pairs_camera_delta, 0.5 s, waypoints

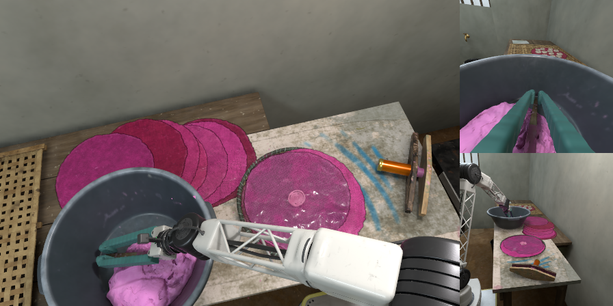R -380 315 1092, -74 28 61, 7 -87 48, 10. Camera 1134, -9 -48 -87

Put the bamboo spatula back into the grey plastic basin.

position x=+4 y=+10 z=+15 grip=+29
